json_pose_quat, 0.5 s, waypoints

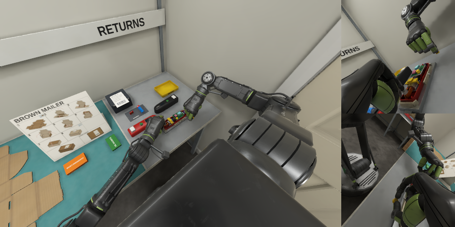R 317 -389 51, -1 6 -100, -12 99 7, 1, tips 17 33 107, 21 54 110, 6 45 63, -10 43 56, -22 41 50. L 386 -247 55, 34 -59 -73, -38 62 -69, 0, tips 21 -43 81, 18 -43 123, 6 -44 74, -10 -40 66, -22 -38 60. Base. Head -39 52. Camera 80 -51 594, 49 -38 -78, -62 -78 0
{"right": {"position": [0.317, -0.389, 0.051], "rotation": [0.005, 0.062, -0.998, -0.033], "gripper": 0.001, "thumb": [0.017, 0.033, 0.107], "index": [0.021, 0.054, 0.110], "middle": [0.006, 0.045, 0.063], "ring": [-0.010, 0.043, 0.056], "little": [-0.022, 0.041, 0.050]}, "left": {"position": [0.386, -0.247, 0.055], "rotation": [0.093, -0.248, 0.896, -0.357], "gripper": 0.000, "thumb": [0.021, -0.043, 0.081], "index": [0.018, -0.043, 0.123], "middle": [0.006, -0.044, 0.074], "ring": [-0.010, -0.040, 0.066], "little": [-0.022, -0.038, 0.060]}, "base": [0.000, 0.000, 0.000], "head": [-0.673, 0.900]}

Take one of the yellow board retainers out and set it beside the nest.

{"right": {"position": [0.295, -0.394, 0.008], "rotation": [0.004, 0.048, -0.998, -0.031], "gripper": 0.000, "thumb": [0.018, 0.041, 0.103], "index": [0.021, 0.043, 0.102], "ring": [-0.011, 0.043, 0.055]}, "left": {"position": [0.386, -0.247, 0.062], "rotation": [0.092, -0.248, 0.896, -0.358], "thumb": [0.021, -0.044, 0.081], "index": [0.017, -0.049, 0.124], "middle": [0.006, -0.043, 0.074], "little": [-0.022, -0.039, 0.061]}, "base": [0.000, 0.000, 0.001]}
